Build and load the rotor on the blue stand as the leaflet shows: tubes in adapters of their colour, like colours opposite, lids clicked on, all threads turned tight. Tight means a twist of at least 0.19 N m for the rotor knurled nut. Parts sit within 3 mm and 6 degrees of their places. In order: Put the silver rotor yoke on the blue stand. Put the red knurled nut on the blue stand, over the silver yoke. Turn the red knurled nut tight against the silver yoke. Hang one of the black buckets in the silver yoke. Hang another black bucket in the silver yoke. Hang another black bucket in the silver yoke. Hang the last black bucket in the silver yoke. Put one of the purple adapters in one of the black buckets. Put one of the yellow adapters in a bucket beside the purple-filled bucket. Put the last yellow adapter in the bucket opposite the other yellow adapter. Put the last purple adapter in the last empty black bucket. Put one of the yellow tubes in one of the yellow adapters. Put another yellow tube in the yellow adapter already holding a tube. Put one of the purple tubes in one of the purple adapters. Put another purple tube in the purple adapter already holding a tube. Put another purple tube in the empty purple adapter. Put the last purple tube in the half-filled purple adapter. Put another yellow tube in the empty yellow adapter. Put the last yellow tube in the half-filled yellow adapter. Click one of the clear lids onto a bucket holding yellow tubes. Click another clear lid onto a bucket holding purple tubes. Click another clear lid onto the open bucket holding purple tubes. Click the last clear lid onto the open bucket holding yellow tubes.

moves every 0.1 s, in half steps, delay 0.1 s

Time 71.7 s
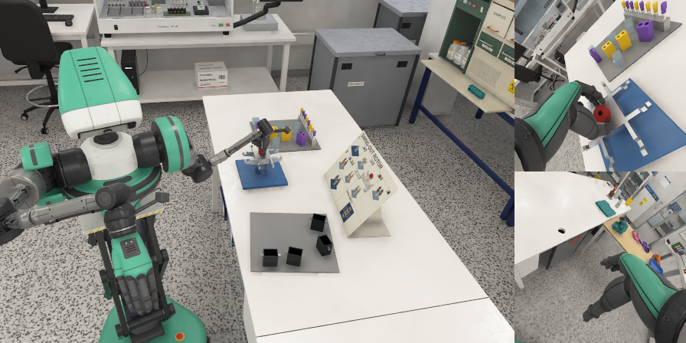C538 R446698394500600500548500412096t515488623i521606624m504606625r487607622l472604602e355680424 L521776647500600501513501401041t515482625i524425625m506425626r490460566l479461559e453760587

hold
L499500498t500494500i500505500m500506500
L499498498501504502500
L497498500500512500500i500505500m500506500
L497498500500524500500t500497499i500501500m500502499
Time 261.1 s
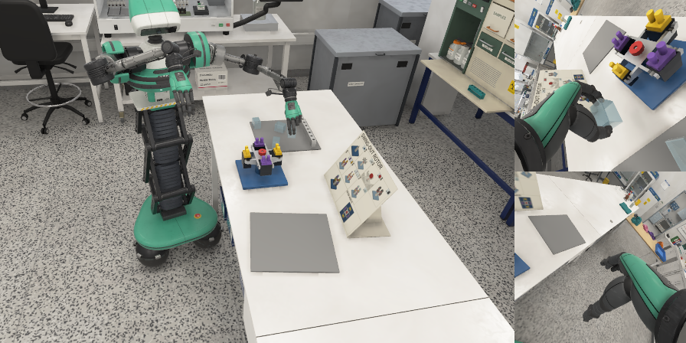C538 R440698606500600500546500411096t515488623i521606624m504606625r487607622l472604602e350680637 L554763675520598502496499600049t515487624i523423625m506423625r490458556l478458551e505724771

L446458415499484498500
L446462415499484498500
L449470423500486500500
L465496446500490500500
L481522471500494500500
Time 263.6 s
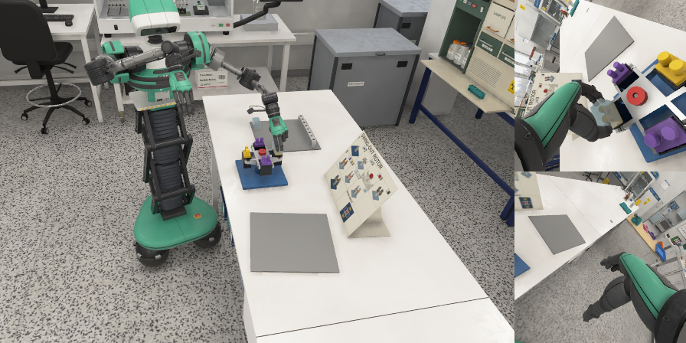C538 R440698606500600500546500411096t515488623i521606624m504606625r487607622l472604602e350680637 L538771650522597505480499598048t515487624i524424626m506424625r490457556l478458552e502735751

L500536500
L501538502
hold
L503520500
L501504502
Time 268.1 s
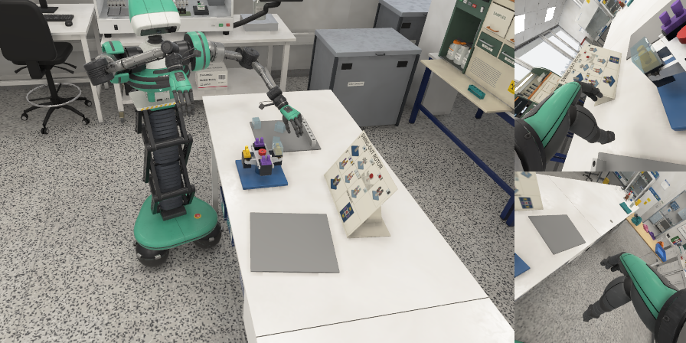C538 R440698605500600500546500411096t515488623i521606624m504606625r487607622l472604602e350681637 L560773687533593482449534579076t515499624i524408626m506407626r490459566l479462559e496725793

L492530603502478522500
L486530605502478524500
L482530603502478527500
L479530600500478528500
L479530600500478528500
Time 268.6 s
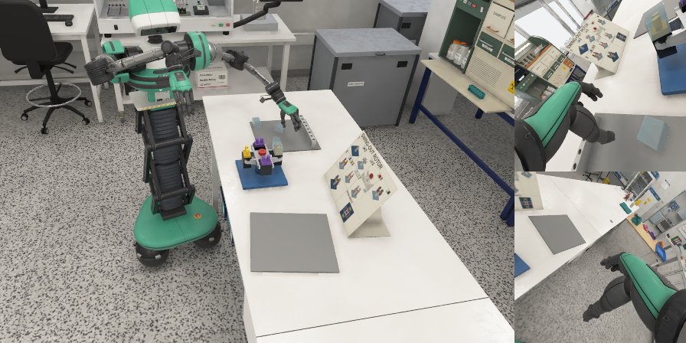C538 R440698606500600500546500411096t515488623i521606624m504606625r487607622l472604602e350681637 L557780711520597486432524569076t515499624i524408626m506407626r490459566l479461560e484731805

L477530602499476527500e434528533
L476528600497476528500e428542523
L476530597494476528500e430542516
L479528587495480525500e445524515
L483526571495484519500e458518509
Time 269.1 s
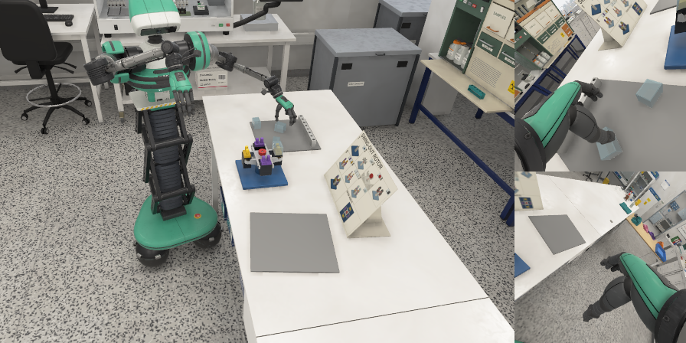C538 R440698606500600500546500411096t515488623i521606624m504606625r487607622l472604602e350680637 L551786736500599485415508552076t515499624i524408626m506407626r490459566l479461560e467739813

L490518545496490514500e470520499
L494514518e484524490
L498506501500498503500e494516489
L499504498e498508494
hold
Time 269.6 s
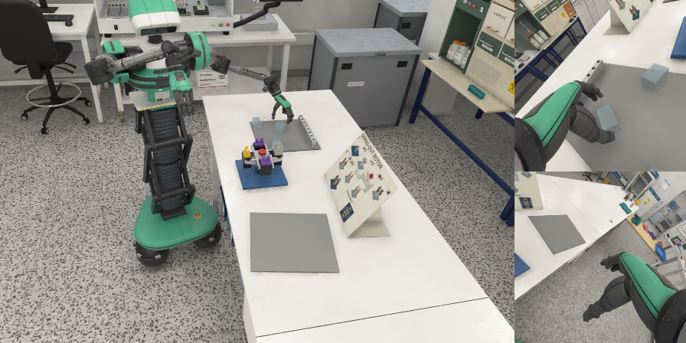C538 R440698606500600500546500411096t515488623i521606624m504606625r487607622l472604602e350680637 L548791747491598482411500545076t515499624i524408626m506407626r490459566l479461560e460744813

hold
hold
L500518500t500495500i500504500m500505500
L503536500
L503546500501500502500i500504500m500505500
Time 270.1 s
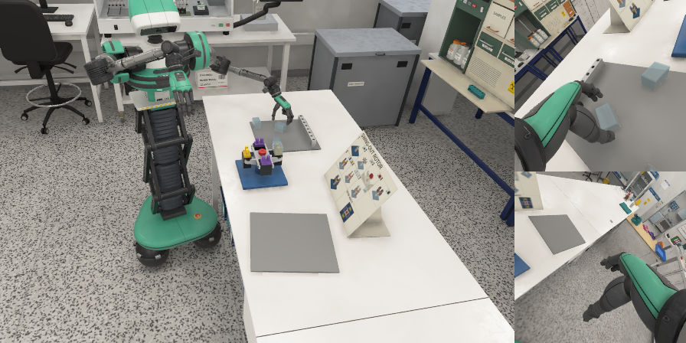C538 R440698606500600500546500411096t515488623i521606624m504606625r487607622l472604602e350680637 L548793747491598482411500545071t515496624i524410626m506410626r490459566l479461560e460744812

L500540500t500496500i500504500m500505500
L500524500t500496500i500504500m500505500
Lt500496500i500504500m500505500
Lt500496500i500504500m500505500
Lt500496500i500504500m500505500
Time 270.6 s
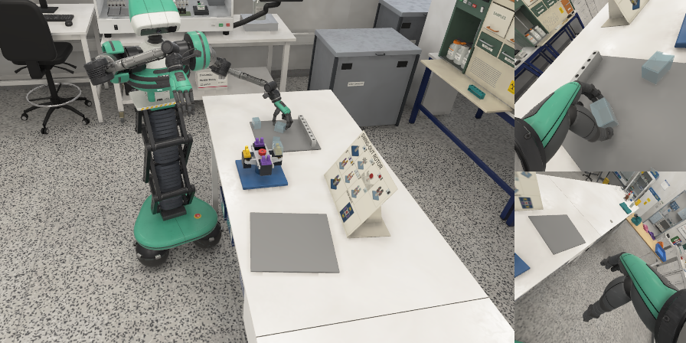C538 R440698606500600500546500411096t515488623i521606624m504606625r487607622l472604602e350680637 L548800747490598482411499545059t515490624i524416626m506417626r490459566l479461560e460746811

Lt500496500i500505500m500505500
Lt500496500i500505500m500506500
Lt500501500i500505500m500500499
Li500505500
Lt500496499i500501499m500503499
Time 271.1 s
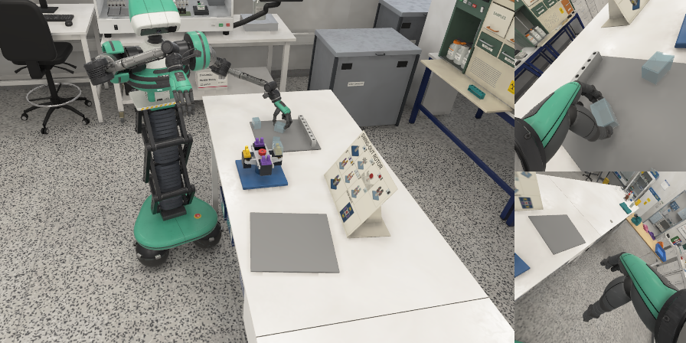C538 R440698606500600500546500411096t515488623i521606624m504606625r487607622l472604602e350680637 L548800747490598482411499545052t515489625i524423626m506421625r490459566l479461560e460746811

L498496501t500489499i499503499m500506499r500500498l500500498
L500478500t501483498i499505499m500508499r500500497
L500454497i499506500l501500497
L498424488499500498500i500507499m500508498r500500497
L494404477497498497500m500509498r500500497l501499497
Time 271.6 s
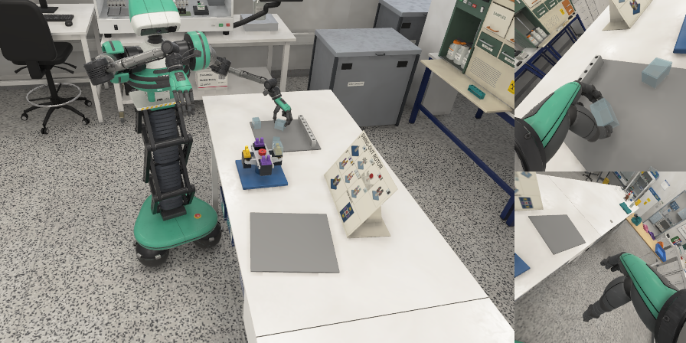C538 R440698606500600500546500411096t515488623i521606624m504606625r487607622l472604602e350680637 L548794746491598482411500545049t516487624i524422625m506422625r490460563l479461557e460745811

L490400459495494497500
L486408442493490495500r500500497l500500498
L482422424492488494500t500485498l500500498e524500491
L480434413491486492500r500500497l500500498
L478448407488484492500
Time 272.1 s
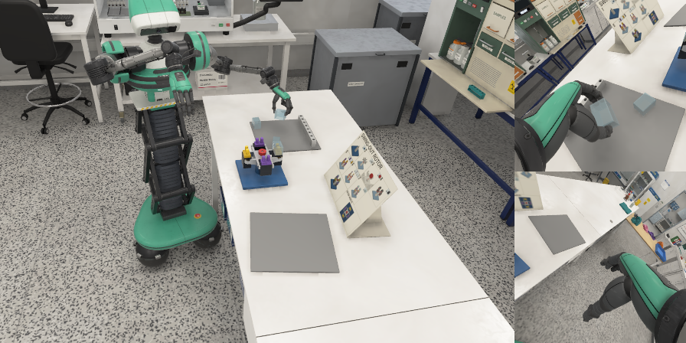C538 R440698606500600500546500411096t515488623i521606624m504606625r487607622l472604602e350680637 L545771732497597477408506538049t515487624i524423625m507423625r491460559l479460554e463743811

L477456400487484490500r499499498l500499498
L474466397490484490500
L475470394491484492500
L475470391492484494500t501485498r500499499l500499499e569494446
L475470391495484494500
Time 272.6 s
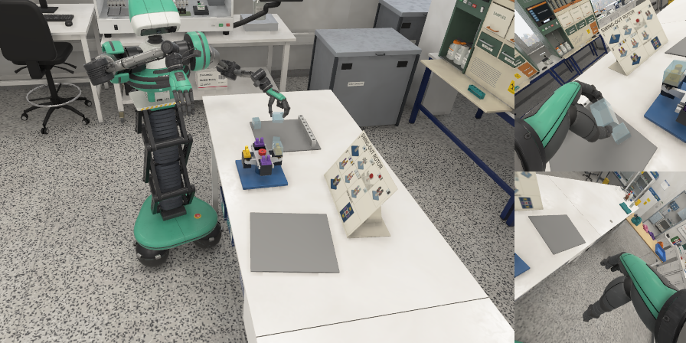C538 R440698606500600500546500411096t515488623i521606624m504606625r487607622l472604602e350680637 L540761706509594468404516523049t515487624i524423625m507423625r490459557l478459552e474746802

L475470394496484495500
L475470394497484497500r500498499
L478472401498484501500e576462404
L482474409500484503500e549490390
L482474409502484506500e521518371
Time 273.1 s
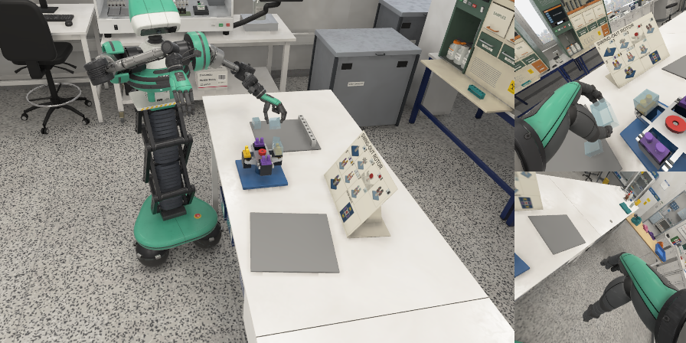C538 R440698606500600500546500411096t515488623i521606624m504606625r487607622l472604602e350680637 L534754679516594468402519508049t515487624i524423625m507423625r490457556l478458551e495739781

L476472398504484507500
L475468391505484509500
L475470388505484512500
L476470390503484513500
L476472395503484513500
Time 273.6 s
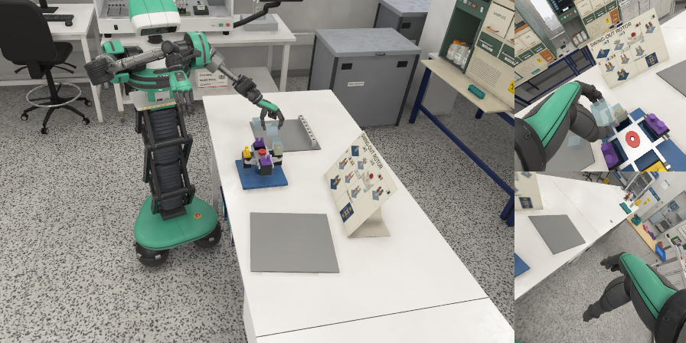C538 R440698606500600500546500411096t515488623i521606624m504606625r487607622l472604602e350680637 L529748653512596475401511493049t515487624i524423625m507423625r490457556l478458551e496742744

L478480401505484512500
L479492406505484512500
L483516426502488509500
L488542451501492507500
L497558477
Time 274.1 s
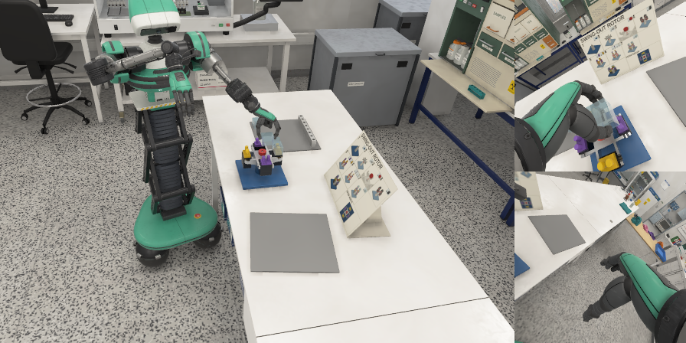C538 R440698605500600500546500411096t515488623i521606624m504606625r487607622l472604602e350680637 L524747630505598480402501481049t515487624i524423625m507423625r490457556l478458551e487733714

L501558492498498501500
L503544500
L501526502
Lt502485499m499509498
hold
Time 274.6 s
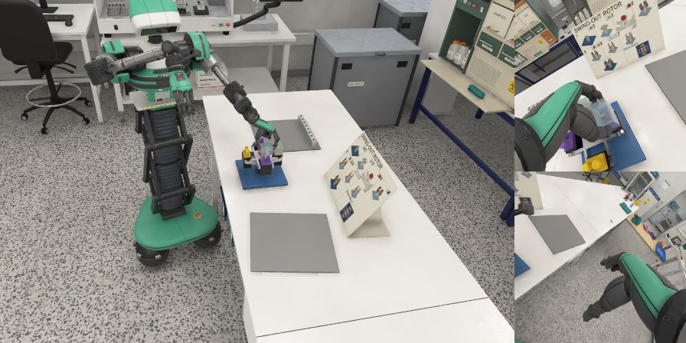C538 R440698606500600500546500411096t515488623i521606624m504606625r487607622l472604602e350680637 L524758628504598480402500479049t515487624i524423625m507423625r490457556l478458551e484737713

hold
hold
hold
L501502502503502500500t501476496i499510499m500512497r500500501
L501502502505502503500t501470493i498513498m500514495
L504502502507504505500t501470493m500515495
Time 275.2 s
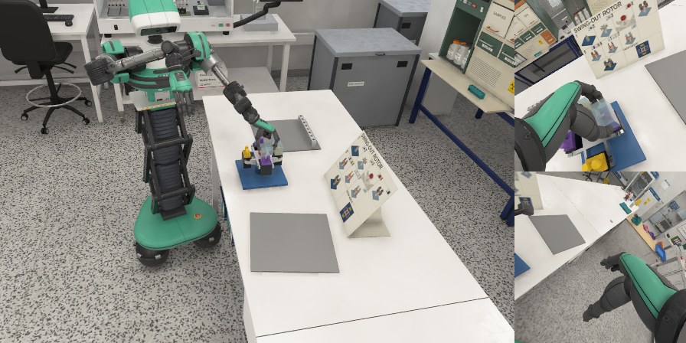C538 R440698606500600500546500411096t515488623i521606624m504606625r487607622l472604602e350680637 L524758628504598480402500480049t517487625i524423625m506423625r490457556l478458551e484737713

L503502500505504503500t501469493i499515498m499516495r500500499
L503508500504502502500
L500514500e504498502
L498518501
L500520503
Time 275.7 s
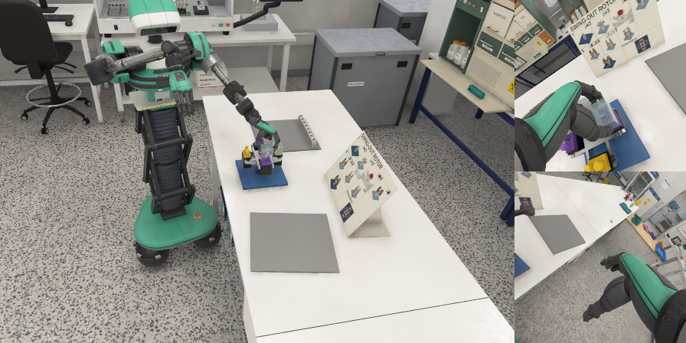C538 R440698606500600500546500411096t515488623i521606624m504606625r487607622l472604602e350680637 L524760628501599484402498482048t516486625i524423626m506424625r490457556l478458551e484735713

L501524502
L501530502
L500534500
L500534500
L500530500
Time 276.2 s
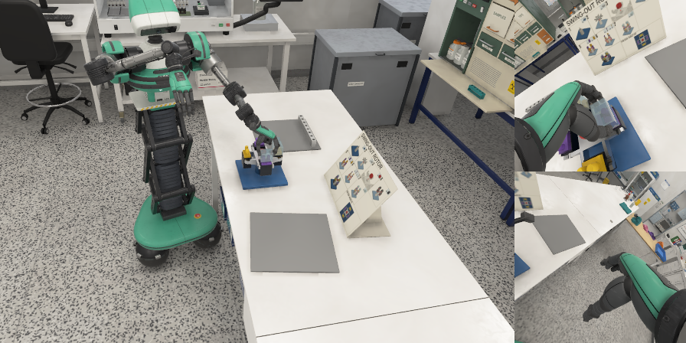C538 R440698606500600500546500411096t515488623i521606624m504606625r487607622l472604602e350680637 L524767629501599484402498482048t516486625i524423626m506424625r490457556l478458551e484738714

L498528501
L500536503
L500536500t500470493
L500538503
Lt501469493i498515497m500515497
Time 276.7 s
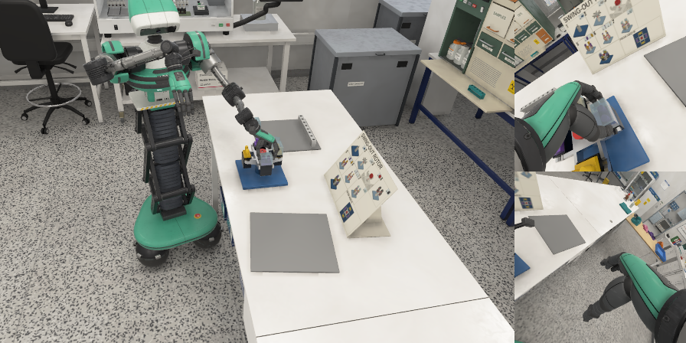C538 R439698606500600500546500411096t515488623i521606624m504606625r487607622l472604602e350680637 L524772628502598483402499482048t517487624i524423625m506424624r490457556l478458551e483740715

L500520503
L500504503
L500494500
L500488500
L498488501
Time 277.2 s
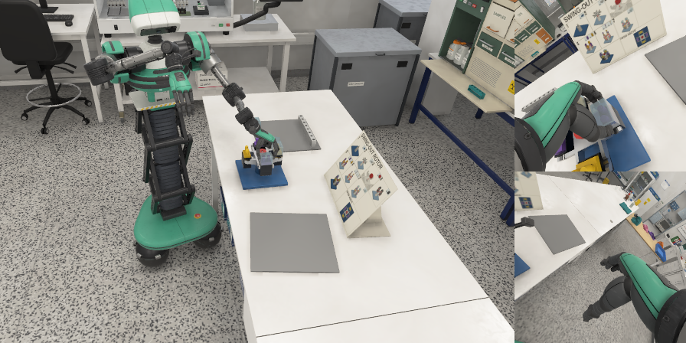C538 R440698605500600500546500411096t515488623i521606624m504606625r487607622l472604602e350681637 L524771629502599484402499482048t517487624i524424625m507424625r490457556l478458551e483740714

L498488501
hold
hold
hold
L500502500
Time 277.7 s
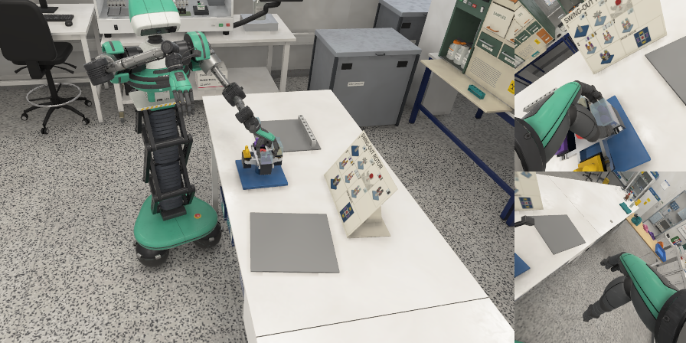C538 R440698606500600500546500411096t515488623i521606624m504606625r487607622l472604602e350680637 L524770629501599484402498482048t516487624i524423625m506424625r490457556l478458551e483739714

L500504500
L500504503
L500502503
L500502500
L500500500
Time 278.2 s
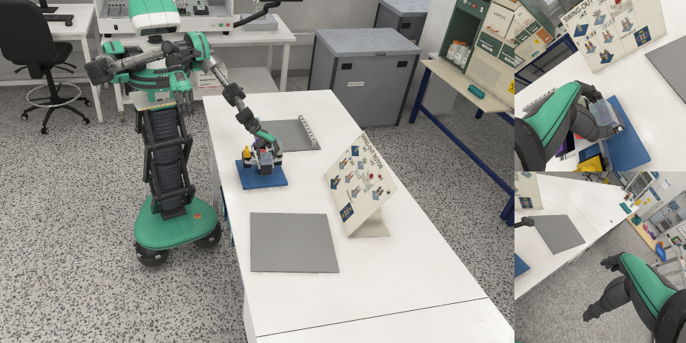C538 R440698605500600500546500411096t515488623i521606624m504606625r487607622l472604602e350680637 L525771629501599484402498482048t516487624i524423625m506424625r490457556l478458551e483739714

hold
hold
Lt502476496i499511498m499512497
L500498500t500492499i500504499m500504499
L500496500t500501500i500499500m500499500
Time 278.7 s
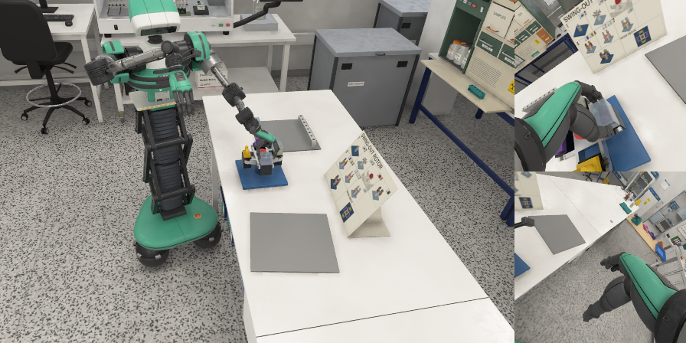C538 R440698606500600500546500411096t515488623i521606624m504606625r487607622l472604602e350680637 L525771629501599484402498482048t516487624i524423625m506424625r490457556l478458551e483739714

L498490501t500501500i500499500
L498472501t500501500i500498500m500498500
L501450504t500501500i500498500m500498500
L502428519502502499500t500504500i500495500m500494500r500501501l500501501
L507422540503504500500t499506500i500492500m500492500r500501502e532484523
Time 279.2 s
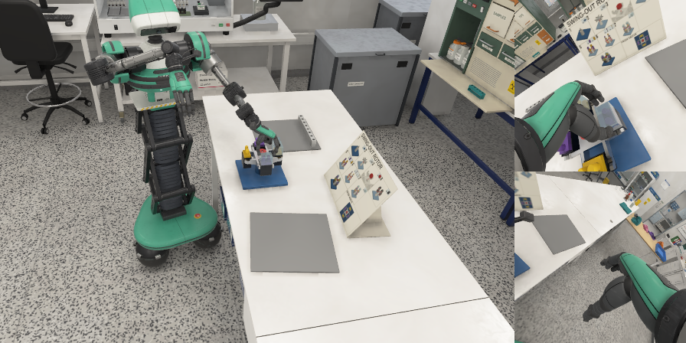C538 R440698605500600500546500411096t515488623i521606624m504606625r487607622l472604602e350680637 L525764629501599484402498482054t516490624i524421625m506421626r490457556l478458551e484738714

L516450570506508501500t499504500r500502506l501502505
L524486595506510501500t499501500r500501504l500501504
L525514606507512502500r500501507l501501506
L524526607507512502500r500501505
L523532606508512501500t500499500l501501503
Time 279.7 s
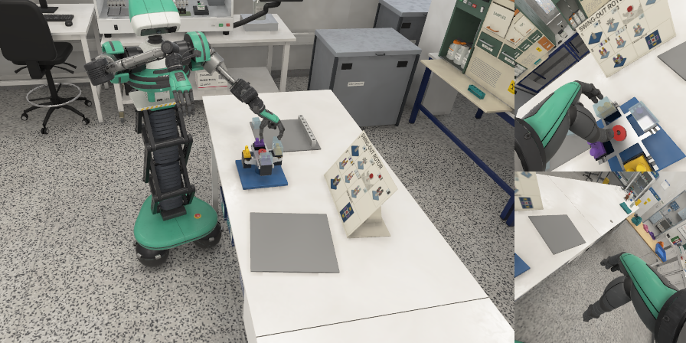C538 R440698606500600500546500411096t515488623i521606624m504606625r487607622l472604602e350680637 L530758652500599488400499491065t515494624i524413625m506413626r490459564l479461558e494742734

L523532606507512499500
L523532606507512499500l500500501
L523532606508512501500e516490617
L524532605508510501500e510478616
L523532603507510499500
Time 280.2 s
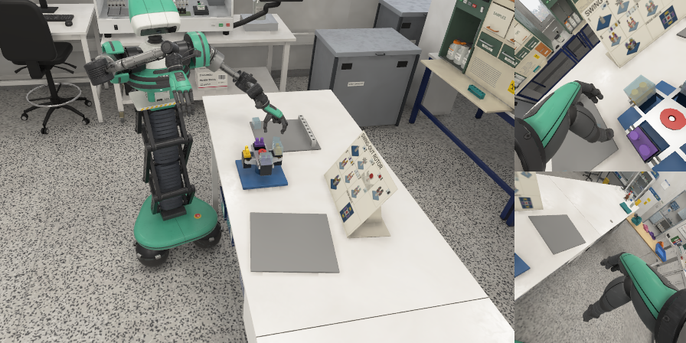C538 R440698606500600500546500411096t515488623i521606624m504606625r487607622l472604602e350680637 L534765677500600494400500500065t515493624i524413625m506413626r490460566l479461559e497743758

L520534597507510499500
L517538590507510499500
L516542580506510501500
L515548568504508499500
L511558551504504499500
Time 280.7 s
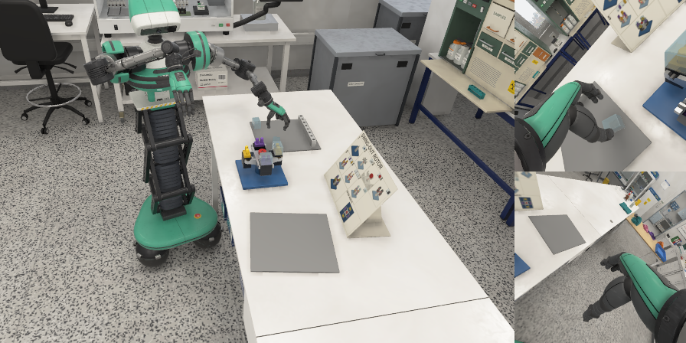C538 R440698606500600500546500411096t515488623i521606624m504606625r487607622l472604602e350680637 L539775700500600499400500510065t515493624i524413625m506413626r490460566l479461559e495736785

L504566530504502499500
L503564513
L501556504
L500536500
L499518498
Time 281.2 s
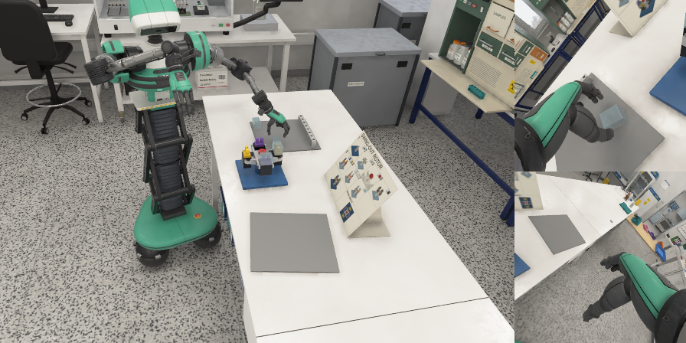C538 R440698606500600500546500411096t515488623i521606624m504606625r487607622l472604602e350680637 L540790706500600501401500511065t515493624i524413625m506413626r490460566l479461559e490739790

hold
hold
hold
L498518501t500495500i500505500m500505500
L498536501498500501500
L500542500t500495500i500505500m500505500e494510499
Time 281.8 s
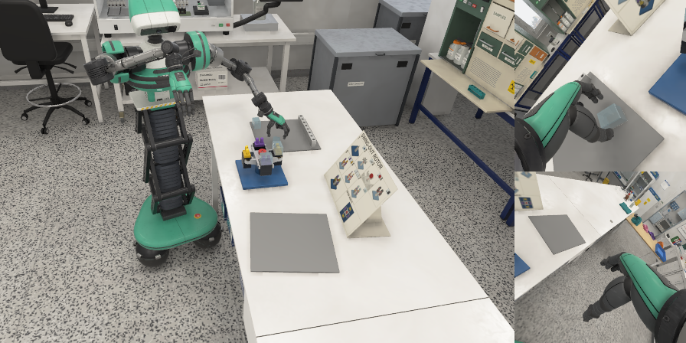C538 R440698606500600500546500411096t515488623i521606624m504606625r487607622l472604602e350680637 L540792706501600501401501511063t515492624i524414625m506414626r490460566l479461559e489741790

L500536500t500496500i500505500m500505500e497506500
L501524502500502500500t500496500i500505500m500505500
Lt500496500i500505500m500506500
L498500501t500496500i500505500m500506500
Lt500496500i500505500m500506500
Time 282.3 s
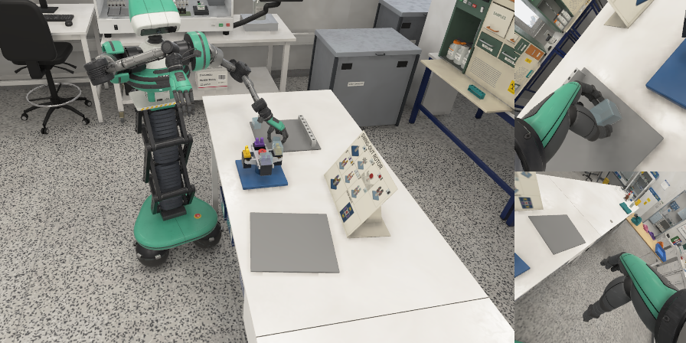C538 R440698606500600500546500411096t515488623i521606624m504606625r487607622l472604602e350680637 L540800706500600500401500512046t515485624i524423625m506424626r490460566l479461559e488742790

Lt500496500i500505500m500506500
Lt500496500i500505500m500506500
Lt500496500i500505500m500506500
Lt499500500i500505500m500501499
Lt500499500i500501500m500502499
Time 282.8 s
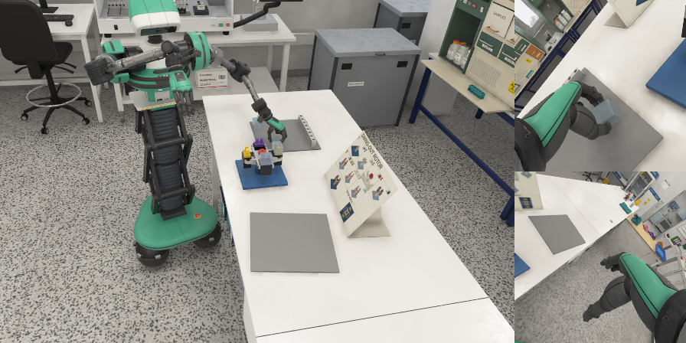C538 R440698606500600500546500411096t515488623i521606624m504606625r487607622l472604602e350680637 L540800706500600500401500512035t515481625i524430625m506431626r490460566l479461559e488742790

Lt500492499i500502500m500504499l500500499
Lt501486497i499504499m500507498r500500497l500500497
L500496500t501483496i499506498m500508497
L500478500t501485497r500500497l501499497
L496456498500502500500t501484497i499508498m499509497r500500497l501499498
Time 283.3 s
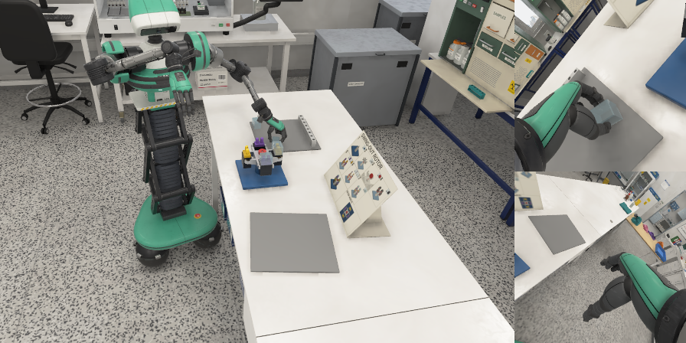C538 R440698606500600500546500411096t515488623i521606624m504606625r487607622l472604602e350680637 L540800706500600500401500512033t515480624i524431625m507432626r490460563l479461557e488742790

L483434488500512500500l501499498
L467424478500524500500r500500497l500500498
L457432473500534500500
L453448471500538500500r499499497l500500498
L452456470500538500500e509476508
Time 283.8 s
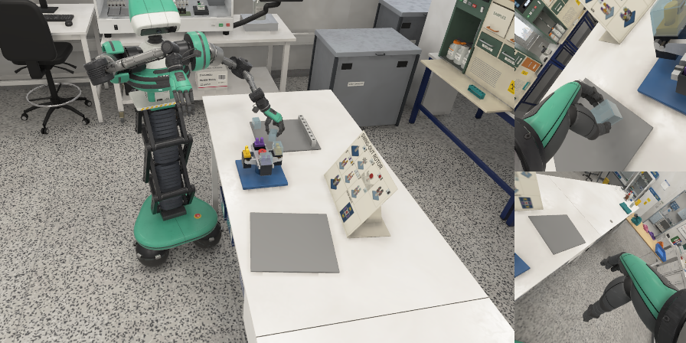C538 R440698606500600500546500411096t515488623i521606624m504606625r487607622l472604602e350680637 L535785702500600500404500526033t515480624i523431625m506432625r491460559l479460554e490737792

L452458467500538500500
L455458464500538500500r500499498l500499499
L459458463500540503500
L467456460500540503500
L472458456498538501500
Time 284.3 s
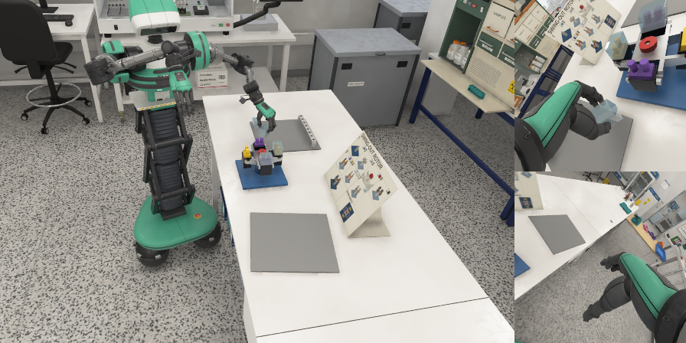C538 R440698606500600500546500411096t515488623i521606624m504606625r487607622l472604602e350680637 L523774694500600500418500558033t515480624i523431625m506432625r490458557l478459552e493732793

L476458455500538500500r500498499l500499499
L481458451500538500500e535448474
L487458446498538501500e537438469
L491456445498538501500e532446463
L497456446498538501500e520490458
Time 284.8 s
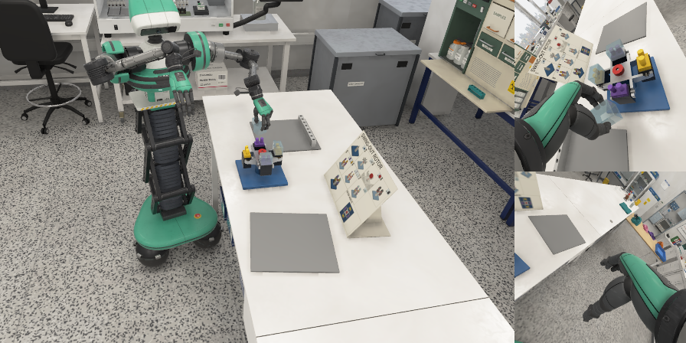C538 R440698606500600500546500411096t515488623i521606624m504606625r487607622l472604602e350680637 L517763680500600500445500584033t515480624i523431625m506432625r490457555l478458551e503718785

L498458444498538501500
L496462441498536501500
L495468444500534500500
L495496460500526500500
L498522478499516498500
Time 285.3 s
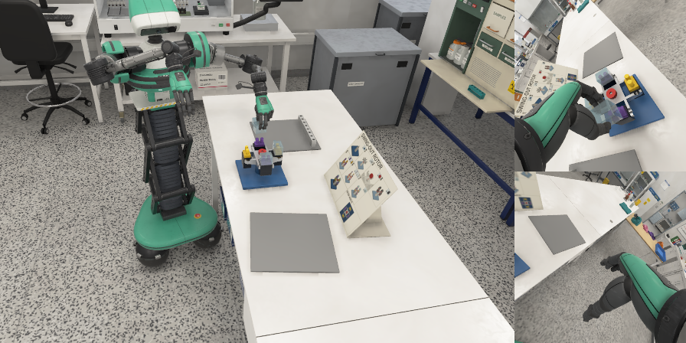C538 R440698606500600500546500411096t515488623i521606624m504606625r487607622l472604602e350680637 L516753666500600501475499597033t515480624i523431625m506432625r490457555l478458551e505727770

L499526493
L502514499
L500504500
hold
Lt500484497
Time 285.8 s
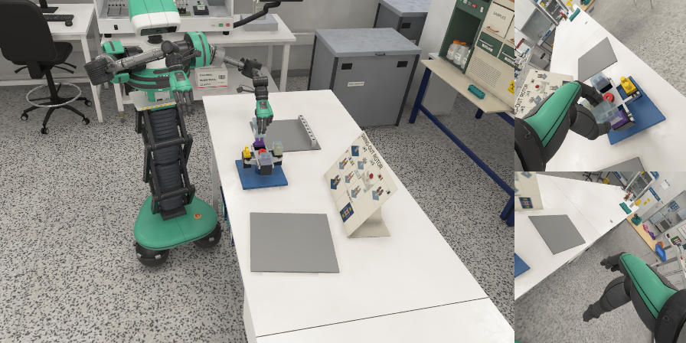C538 R440698606500600500546500411096t515488623i521606624m504606625r487607622l472604602e350680637 L516758664500600500479500598033t515480624i523431625m506432625r490457555l478458551e504728770

hold
Lt500481496i499509498m500510497
L500502500501504502500t502472492i499513496m500514495r500500501
L502506499501508502500t502470491i499514496
L502512499m500515494
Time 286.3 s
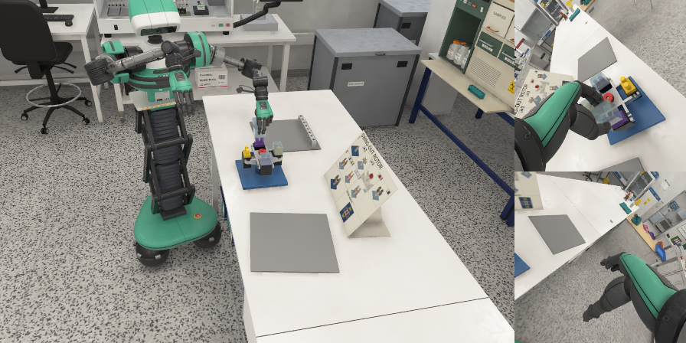C538 R440698606500600500546500411096t515488623i521606624m504606625r487607622l472604602e350680637 L516758664500600501481499598032t515480624i524432625m506432625r490457556l478458551e504728769

L502516499r499500500
L500520500
L500520500
L498524501
L500530500
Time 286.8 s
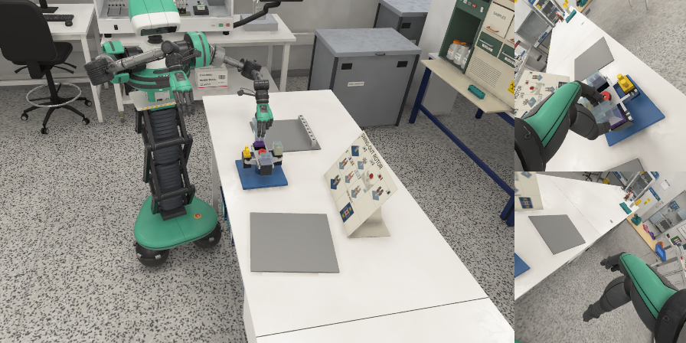C538 R440698606500600500546500411096t515488623i521606624m504606625r487607622l472604602e350680637 L516763664500600501482499598032t515479624i524432625m507432625r489457556l478458551e503730770

L500534500
L500534500
L498530501t504470491
L498528501
L500528500
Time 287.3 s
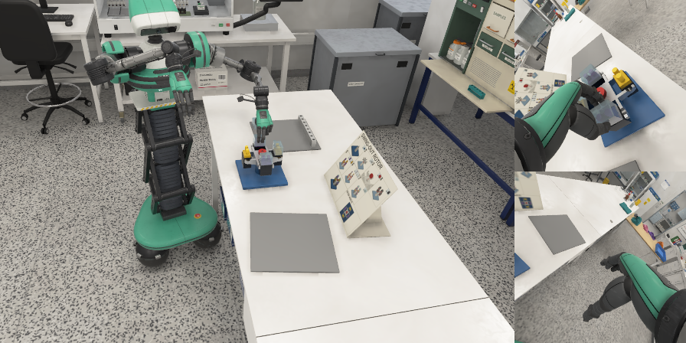C538 R440698606500600500546500411096t515488623i521606624m504606625r487607622l472604602e350680637 L516770664499600501482499598032t515479624i524432625m507432625r489457556l478458551e502732771

L501538502
L501538502
hold
L502520499
L502504499
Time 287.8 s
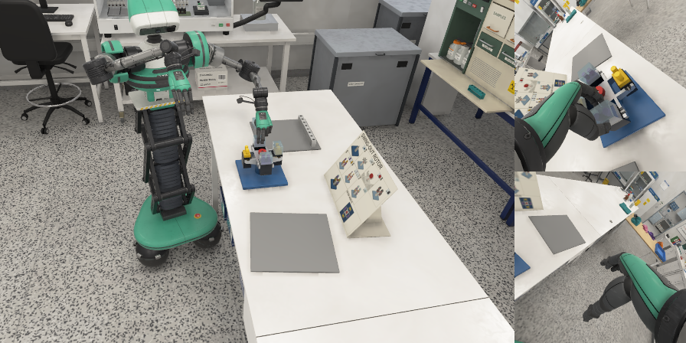C538 R439698606500600500546500411096t515488623i521606624m504606625r487607622l472604602e350680637 L516772664500600499482501598032t515480624i524433624m507433624r489457556l478458551e502732771

L502494499
L500488500
L500488500
hold
L498492501t502470491m498515494
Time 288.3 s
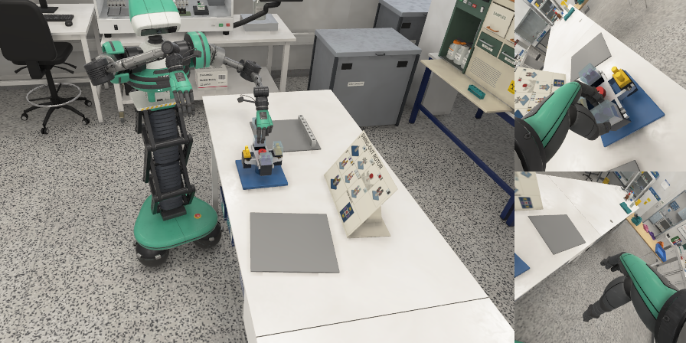C538 R440698605500600500546500411096t515488623i521606624m504606625r487607622l472604602e350680637 L516770664499600501482499598032t515480624i524433625m507433625r489457556l478458551e502732770

hold
hold
hold
hold
L498500501
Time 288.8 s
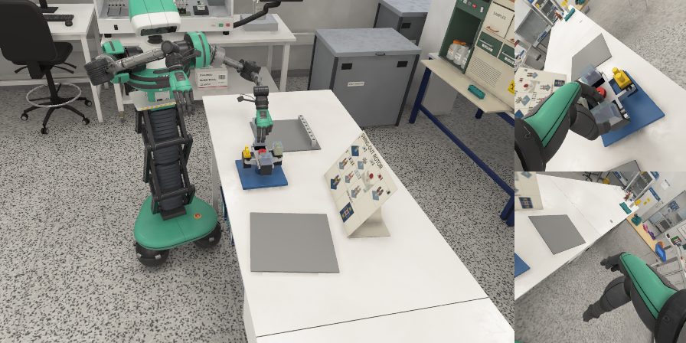C538 R440698605500600500546500411096t515488623i521606624m504606625r487607622l472604602e350680637 L516770664499600501482499598032t514480624i524433625m506433625r489457556l478458551e503731771

L497502500
L497504500
L499504498
hold
hold
